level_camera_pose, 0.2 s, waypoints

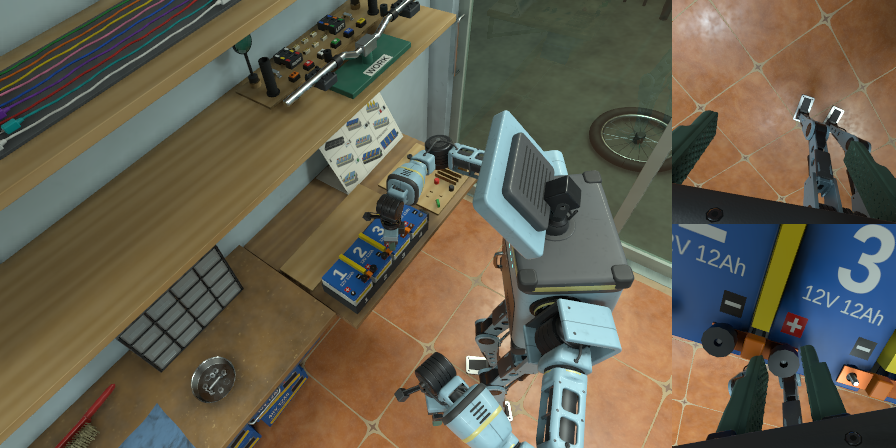R 15 1346 914, 0 100 0, 13 0 99, 28. L 80 1244 341, 0 100 0, -5 0 100, 104. Base. Camera 1474, -11 79 60, 99 14 0
R504836479500600500513500599028 L520811335500600500495500600104 B500500500

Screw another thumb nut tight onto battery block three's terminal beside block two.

R504836478500600500513500599000
